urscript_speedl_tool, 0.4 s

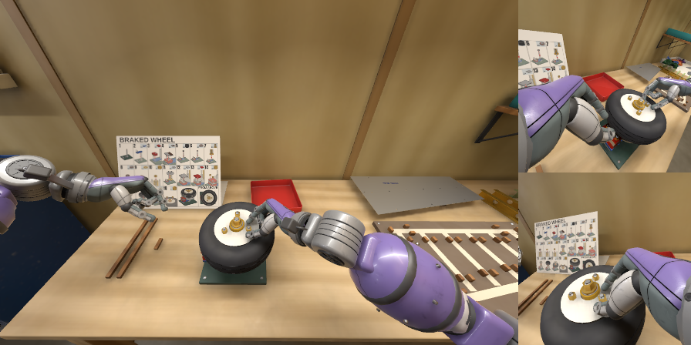R -22 364 287, -72 69 5, -1 -9 100, 13, tips 15 27 125, 15 65 126, 6 44 74, -10 40 66. L -247 312 290, 67 67 -32, -43 0 -90, 9, tips 15 -30 125, 15 -64 125, 6 -44 74, -10 -40 66. Base. Head 0 34. Camera 1358, 0 56 83, 100 0 0

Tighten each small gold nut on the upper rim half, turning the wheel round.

speedl(in_tool([-0.011, -0.003, 0.009, 0.00, 0.00, 0.00]), a=5) # right
rq_move(221) # right
set_thumb([0.001, 0.003, 0.000]) # right
set_index([0.000, 0.000, 0.000]) # right
set_middle([0.000, 0.000, 0.000]) # right
set_ring([0.000, 0.000, 0.000]) # right
speedl(in_tool([0.000, 0.000, 0.000, 0.00, 0.00, 0.00]), a=5) # left
rq_move(231) # left
set_thumb([0.000, 0.000, 0.000]) # left
set_index([0.000, 0.000, 0.000]) # left
set_middle([0.000, 0.000, 0.000]) # left
set_ring([0.000, 0.000, 0.000]) # left
set_base([0.000, 0.000, 0.000])
set_head([0.00, 0.00])
